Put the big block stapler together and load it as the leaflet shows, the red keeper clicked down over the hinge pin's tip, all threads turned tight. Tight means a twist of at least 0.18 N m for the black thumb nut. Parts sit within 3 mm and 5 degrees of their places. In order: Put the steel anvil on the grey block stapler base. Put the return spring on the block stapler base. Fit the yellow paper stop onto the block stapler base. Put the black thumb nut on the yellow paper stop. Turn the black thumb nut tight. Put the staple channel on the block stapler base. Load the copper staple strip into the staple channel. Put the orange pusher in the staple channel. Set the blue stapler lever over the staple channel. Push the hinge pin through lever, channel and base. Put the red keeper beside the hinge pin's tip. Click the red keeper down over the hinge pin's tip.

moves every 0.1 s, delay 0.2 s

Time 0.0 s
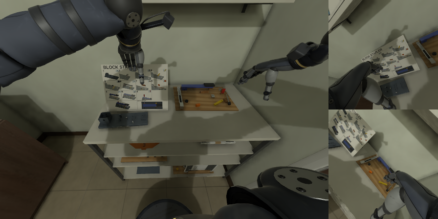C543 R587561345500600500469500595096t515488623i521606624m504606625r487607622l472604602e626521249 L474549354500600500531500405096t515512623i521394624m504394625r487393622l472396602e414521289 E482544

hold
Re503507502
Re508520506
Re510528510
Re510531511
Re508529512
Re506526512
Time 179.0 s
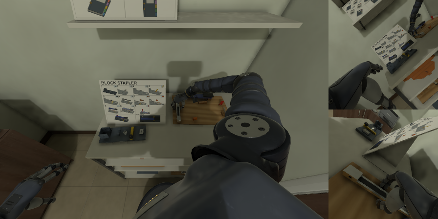C549 R525661393500600500400500504035t515522624i523572626m506572625r490540566l479539559e581566341 L395628267507591542485542411096t515512623i521394624m504394625r487393622l472396602e380551159 E459549

Rt500507500i500494500m500494500
Ri500496500m500495500
Rt500502499m500499499
Rt501515495i499492497m500494497r500500499l500500499
Rt503527490i498486495m500488495r500500497l500500497
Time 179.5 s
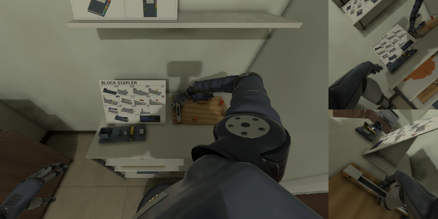C549 R525661393500600500400501504022t515527625i524564626m506565626r490540566l479539559e581566341 L395628267507591542485542411096t515512623i521394624m504394625r487393622l472396602e380551160 E459549

Rt504535485i497482493m499484493l501500497
Rt504533486r500500497
Ri497482493r500500497l501501498
Rl500501498
Rm500484493r500500497l500500498
Rr500500497l500500498
R500498500
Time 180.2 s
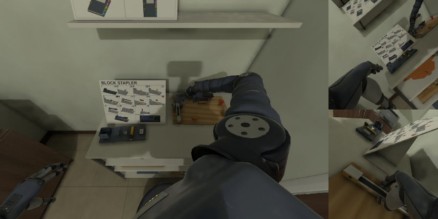C549 R525661393500600499400500504019t514530624i523564625m506564625r490540561l479540555e581567341 L395628267507591542485542411096t515512623i521394624m504394625r487393622l472396602e380551159 E459549

R500494500500501500500r500501498l500501498
R500487498500502500500
R499479495500503500500
R498470487500506500500r499501499l500501499
R497462480500510500500
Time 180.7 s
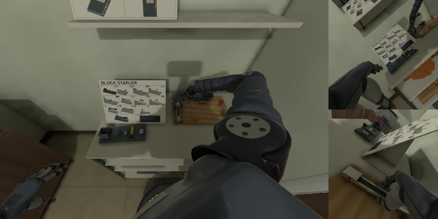C549 R525658392500600499400500506019t515530624i523564625m507564625r490541558l479541552e582565340 L395628266507591542485542411096t515512623i521394624m504394625r487393622l472396602e380551159 E459549

R498457473500513500500
R497456469500515500500r500501499
R496456468499516501500
R496456468499516501500
R494458468499515500500e523491472
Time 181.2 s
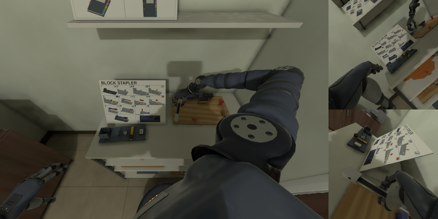C549 R524640382501600500403501524019t515530624i523564625m507564625r490542557l478542551e597554329 L395628267507591542485542411096t515512623i521394624m504394625r487393622l472396602e379551159 E459549

R489460467499515500500e516495477
R478467470499516500500e507499490
R465479474499516500500
R454491481499516500500
R449501488499516500500
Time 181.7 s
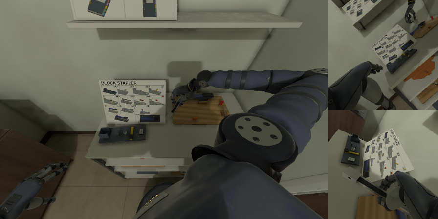C549 R517617364500600500415500553019t515530624i523564625m507564625r490542556l478542551e607550317 L395628267507591542485542411096t515512623i521394624m504394625r487393622l472396602e379551160 E459549

R447507491500516500500
R447509491500515500500
R448508490500515501500
R448508491500516501500e439515537
R448509491500516500500e433515532
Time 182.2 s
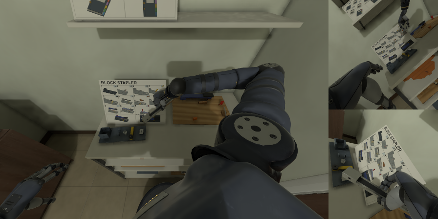C549 R490619357501600499433501575019t515530624i523564625m507564625r490542556l478542551e589556337 L395628266507591542485542411096t515512623i521394624m504394625r487393622l472396602e380551159 E459549

R448509490500516500500e431516525
R449510488500515500500e430517517
R450512487500515500500e431518510
R452516485501515500500e432519503
R454519482501515500500e434520496
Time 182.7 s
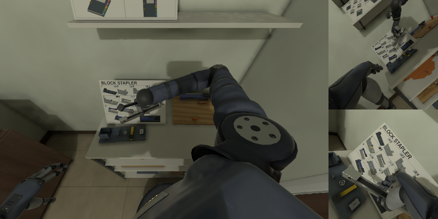C549 R462625352500600499458501591019t515530624i523564625m507564625r490542556l478542551e554565352 L395628266507591542485542411096t515512623i521394624m504394625r487393622l472396602e380551159 E459549

R456521480500515500500e437521489
R459522479500515501500e442521484
R464521481500513501500e449519481
R471519484500510500500e461516482
R480515490500506500500e474512486
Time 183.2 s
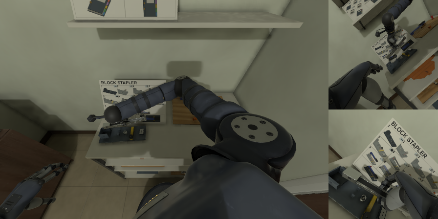C549 R438636342500600499485501599019t515530624i523564625m507564625r490542556l478542551e519575349 L395628266507591542485542411096t515512623i521394624m504394625r487393622l472396602e380551159 E459549

R491512495501503501500e488508492
R498507499
hold
R501500500
hold
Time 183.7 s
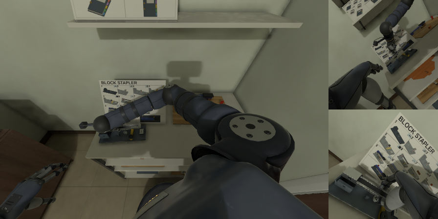C549 R431643339500600500493500600019t515530624i523564625m507564625r490542556l478542551e507581343 L395628267507591542485542411096t515512623i521394624m504394625r487393622l472396602e380551159 E459549

R500499500
hold
hold
hold
R501504500499501502500
R501510501498501504500
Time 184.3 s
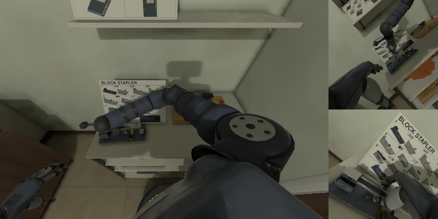C549 R431643339500600500493500600019t515530624i523564625m507564625r490542556l478542551e507581343 L395628267507591542485542411096t515512623i521394624m504394625r487393622l472396602e380551159 E459549

R501514501
R501513501499500501500
R500511501
R500507501
R500505500
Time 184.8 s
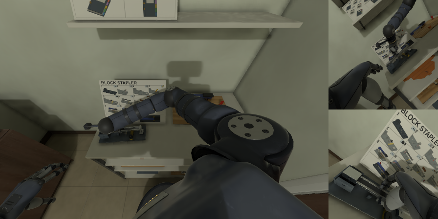C549 R431649339497600498494502600019t515530624i523564625m507564625r490542556l478542551e509585342 L395628266507591542485542411096t515512623i521394624m504394625r487393622l472396602e380551159 E459549

R500503499
hold
R501500498
hold
R501500498
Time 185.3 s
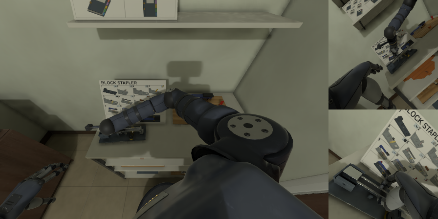C549 R431652339497600498494502600019t515530624i523564625m507564625r490542556l478542551e509586342 L395628267507591542485542411096t515512623i521394624m504394625r487393622l472396602e380551159 E459549

R500499498500501500500
R500499498500502500500
R500500499500503500500
R500501499500504500500
R500500499500501500500
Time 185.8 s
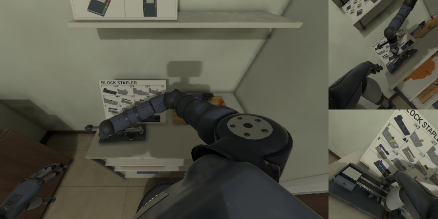C549 R431652338497600498496502600019t514530624i523564625m507564625r490542556l478542551e508586341 L395628266507591542485542411096t515512623i521394624m504394625r487393622l472396602e380551159 E459549

R500500500500498501500
R500500501500497501500
R500500501500497500500e501495503
R500499501500497500500
R500499501500496500500
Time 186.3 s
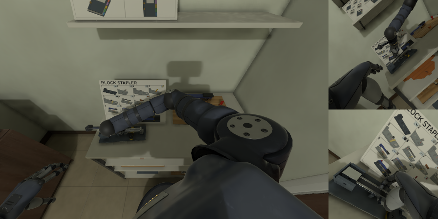C549 R431653339497600498495502600019t514530624i523564625m507564625r490542556l478542551e509587341 L395628267507591542485542411096t515512623i521394624m504394625r487393622l472396602e380551159 E459549

R501500501500496500500
R501499501500497501500
R501500500500500502500
R501501500500503503500
R501502500500504503500
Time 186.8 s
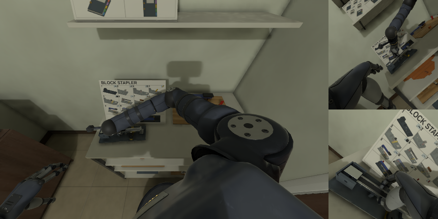C549 R431653339496600498489502599019t516530624i523564625m507563625r490542556l478542551e510585342 L395628267507591542485542411096t515512623i521394624m504394625r487393622l472396602e380551159 E459549

R501502499500503503500
hold
R500500500
hold
hold
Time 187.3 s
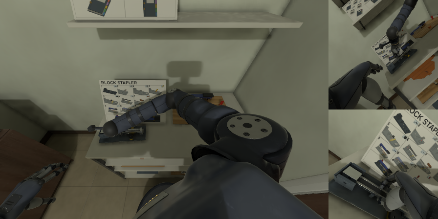C549 R431654339492600498493502600019t515530624i523563625m507563625r490542556l478542551e511587342 L395628267507591542485542411096t515512623i521394624m504394625r487393622l472396602e380551159 E459549

R500500500t503525491i499487496m499488495r500501500
Rt501509498i500495499m499496499
Rt500499500i500501500m500501500r500499500
Rt500498500i499502500m500502500r500499500
Rt500497500i499503500m501503500
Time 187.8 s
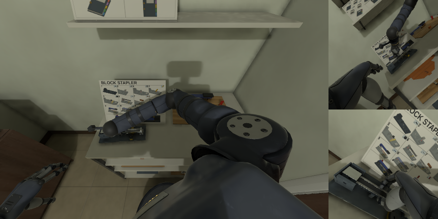C549 R431654339492600498493501600020t515528625i524564626m506564625r490543556l478542551e511587342 L395628267507591542485542411096t515512623i521394624m504394625r487393622l472396602e380551159 E459549

Rt500497500i500504500m500504500
Rt500489500i500511500m500511500r500500503l501498502
Rt500482500i501518500m500518500r500499504l501497503
Rt500477500i500524500m500524500r500499507l500499504
Rt500482500i500519500m500519500l500499503
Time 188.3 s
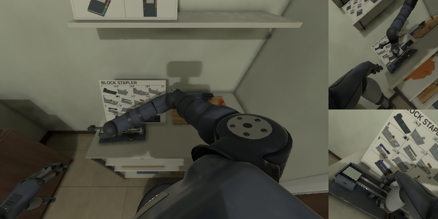C549 R431654339492600498493502600038t515520625i523573626m507573625r490541558l479541552e511587342 L395628267507591542485542411096t515512623i521394624m504394625r487393622l472396602e380551159 E459549

Rr500500504
Rl500500502
Rr500500502l500500502
hold
R500499500l500500502
R500496500
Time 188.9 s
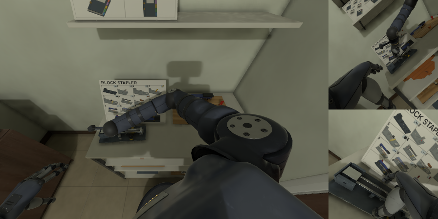C549 R431654339492600498493502600082t514499625i523595626m507595625r490541565l478539557e511587342 L395628267507591542485542411096t515512623i521394624m504394625r487393622l472396602e380551159 E459549

R502493500500501500500l501500502
R509489500500503500500
R518488499500504500500
R532491499500507500500
R544495498500511500500e528500508
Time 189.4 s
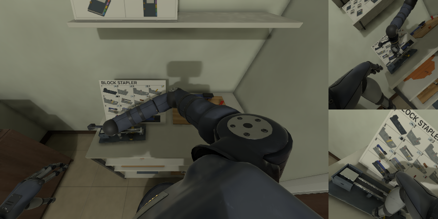C549 R434650339492600498496501600082t514499625i523595626m507596625r490541566l479539560e512586343 L395628267507591542485542411096t515512623i521394624m504394625r487393622l472396602e380551159 E459549

R551498498500513499500e532500508
R554500498500514498500e535502506
R555501498499514498500e537502504
R555501498499515499500e538501502
R555501498500515499500e539501501
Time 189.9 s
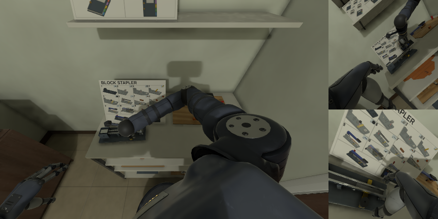C549 R458648338492600500517501598082t514499625i523595626m507596625r490541566l479539560e527586346 L395628267507591542485542411096t515512623i521394624m504394625r487393622l472396602e380551159 E459549

R555501498500514499500e539499499
R555501498500514498500e540497498
R555500500499514498500e541494496
R554500505499515498500e543491495
R553500511500515499500e544485494
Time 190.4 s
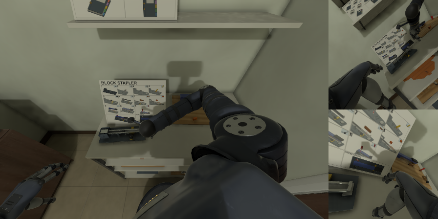C549 R488649337494600502543501590082t514499625i523595626m507596625r490541566l479539560e548586347 L395628267507591542485542411096t515512623i521394624m504394625r487393622l472396602e380551159 E459549

R549501519500514499500e543481493
R546501527499514499500e540477492
R542500534499514499500e535475492
R540499537500514499500
R539499538500514499500
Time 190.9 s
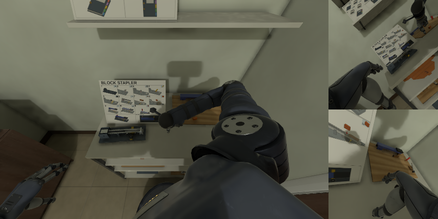C549 R515649347496600502565501576082t514499625i523595626m507596625r490541566l479539560e572577343 L395628267507591542485542411096t515512623i521394624m504394625r487393622l472396602e379551159 E459549

R539500538500514499500
R538500539500514499500
R538500539499514499500
R538500538499514499500
R538500538500514499500
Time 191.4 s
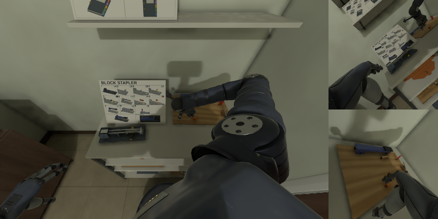C549 R535649367498600502583501556082t514499625i523595626m507596625r490541566l479539560e585567338 L395628267507591542485542411096t515512623i521394624m504394625r487393622l472396602e380551159 E459549

R539499538500514500500
R539500538500514500500
R539500539500514499500
R538500538499514499500
R537500538500514499500e491503506
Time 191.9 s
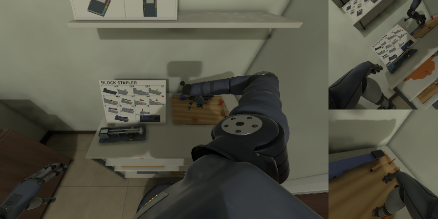C549 R557649388499600501595501533082t514499625i523595626m507596625r490541566l479539560e589563336 L395628267507591542485542411096t515512623i521394624m504394625r487393622l472396602e380551159 E459549

R536501536500513499500e487504509
R531502531500511500500
R524503524500508500500
R514505514500505499500
R505507505501503499500
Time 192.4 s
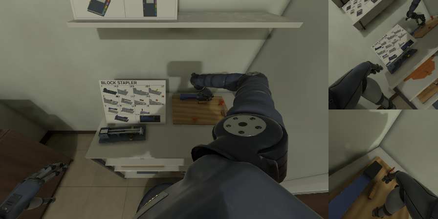C549 R575650406499600500600501510082t514499625i523595626m507596625r490541566l479539560e584565339 L395628266507591542485542411096t515512623i521394624m504394625r487393622l472396602e380551159 E459549

R501505501
hold
R500500500500500500500
hold
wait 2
R500505499
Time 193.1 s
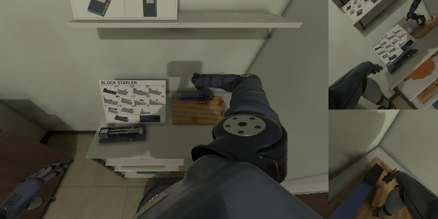C549 R578652409500600500600500506082t514499625i523595626m507596625r490541566l479539560e581568341 L395628267507591542485542411096t515512623i521394624m504394625r487393622l472396602e380551159 E459549

R499510499
R499513499
R499513500
R500510500
R500507500
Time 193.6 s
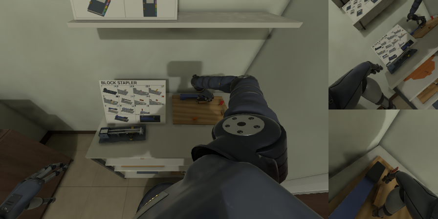C549 R577656409500600500600500506082t514499625i523595626m507596625r490541566l479539560e579570341 L395628267507591542485542411096t515512623i521394624m504394625r487393622l472396602e380551159 E459549

R500505500
hold
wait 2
Rt501503500i501497500m500495500
hold
Rt500503500m500495500
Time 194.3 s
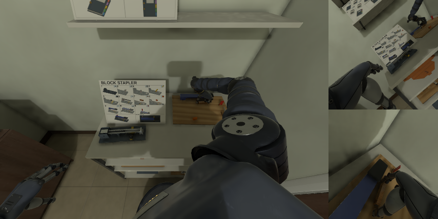C549 R577659409500600500600500506082t514499625i523595626m507596625r490541566l479539560e578572342 L395628267507591542485542411096t515512623i521394624m504394625r487393622l472396602e380551159 E459549

Rt500503500i500498500m500495500
Rt500503500i500498500m500495500
Rt500503500m500495500
Rt500503500i500498500m500495500
Rt500498500i500498500m499500500
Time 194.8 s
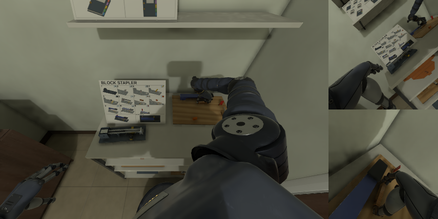C549 R577659409500600500600500506071t515503625i524591626m507588625r490541566l479539560e578572342 L395628267507591542485542411096t515512623i521394624m504394625r487393622l472396602e380551159 E459549

hold
Ri500498500m500501500
Rt500499500i500498500
Rt500499500i500498500
Rt500499500i500498500
Rt500499500i500497500
Rt500499500
Rt500499500i500497500
Rt500499500i500497500
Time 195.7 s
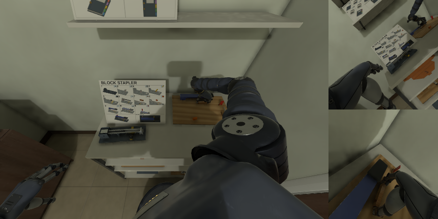C549 R577659409500600500600500506070t515501625i524586626m506587625r490541566l479539560e578572342 L395628267507591542485542411096t515512623i521394624m504394625r487393622l472396602e380551159 E459549

Rt500499500
Rt500499500i500496500
Rt500499500
Ri500501500
Rt501507501i500499500m500497500r500500499l500500499
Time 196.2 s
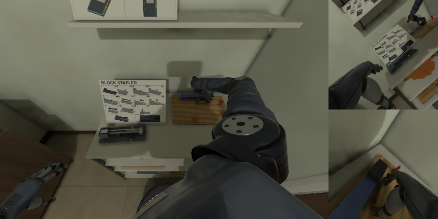C549 R577659409500600500600500506070t515499625i524583626m506587625r490541566l479539560e578572342 L395628267507591542485542411096t515512623i521394624m504394625r487393622l472396602e380551159 E459549

Rt501513501i499495499m500494499r500500497l500500497
Rt501517501i499493499m500492499
Rt500513500i499492499r500500497l501500497
Rt500514500i499490499m500494499r500500497l501501497
hold
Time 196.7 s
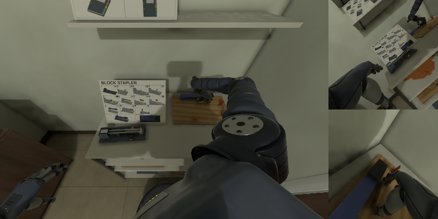C549 R577659409500600500600500506065t515502625i524582626m506583625r490540564l479539557e578572342 L395628267507591542485542411096t515512623i521394624m504394625r487393622l472396602e380551159 E459549

Rr500500497l500500498
Rt501515500r500500497l500500498
R500498499500499500500
R500493499500498500500
R500484500500496500500r499501498l500501498
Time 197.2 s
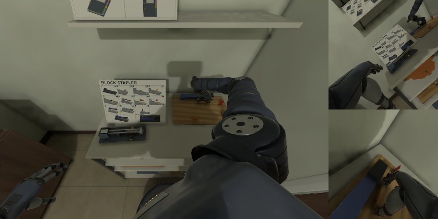C549 R577659409500600500600500506065t514502625i524582625m506582625r490540559l479540554e578572342 L395628267507591542485542411096t515512623i521394624m504394625r487393622l472396602e380551159 E459549

R500474500500492500500
R500467500500488500500
R500463500500485500500r500502499l500501499
R498463498500483500500
R494463495500481501500
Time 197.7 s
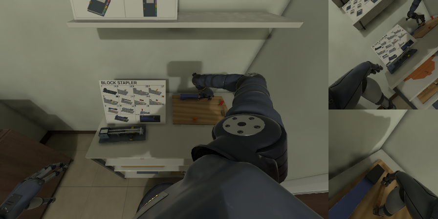C549 R577649409500600500598500518065t514502625i524582625m506582625r490541557l478541551e584565339 L395628267507591542485542411096t515512623i521394624m504394625r487393622l472396602e380551159 E459549

R488468491500481501500
R482474485500482500500
R476482481499482500500
R473490479499481500500
R471497477500481500500
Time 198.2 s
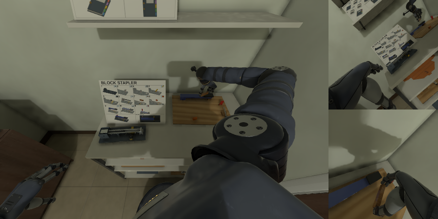C549 R572631405500600500587500549065t514502625i524582625m506582625r490543556l478542551e596555331 L395628267507591542485542411096t515512623i521394624m504394625r487393622l472396602e379551159 E459549

R471500477500482500500
R471500477500482500500
R471500476499481501500
R471500476499481501500
R471500477500482500500
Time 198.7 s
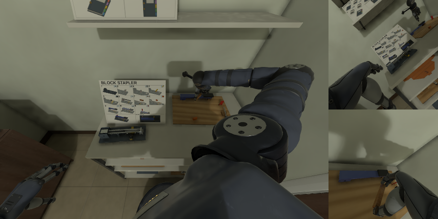C549 R557629393501600500565499576065t514502625i524582625m506582625r490543556l478542551e600551326 L395628267507591542485542411096t515512623i521394624m504394625r487393622l472396602e380551159 E459549

R471500477500482500500
R471500477499482500500
R471500477499481501500
R470500477500481501500
R471500476500482500500
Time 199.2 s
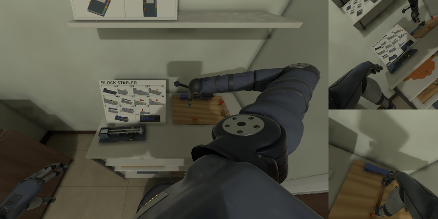C549 R543629381501600500539500592065t514502625i524582625m506582625r490543556l478542551e601550325 L395628267507591542485542411096t515512623i521394624m504394625r487393622l472396602e380551159 E459549

R471500476500482500500
R471500477500481501500
R470500478500481501500
R470500478500482500500
R469500479499482500500
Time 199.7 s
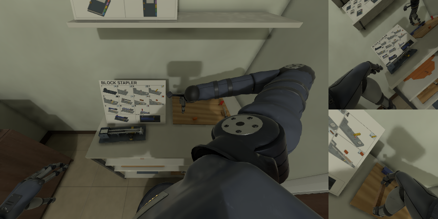C549 R526629368500600500501500600065t514502625i524582625m506582625r490543556l478542551e600551327 L395628267507591542485542411096t515512623i521394624m504394625r487393622l472396602e380551159 E459549

R468500481499481500500
R466500483500481500500
R466500485500482500500
R465500487500482501500e483511514
R465500489500481501500e480509514
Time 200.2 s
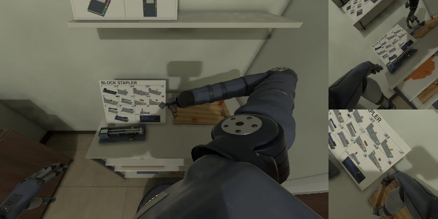C549 R508629357501600500467500594065t514502625i524582625m506582625r490543556l478542551e595557332 L395628267507591542485542411096t515512623i521394624m504394625r487393622l472396602e380551159 E459549

R464499490500481500500
R464500490500482500500
R464500491500482501500
R464500490500481501500
R464500491500481500500
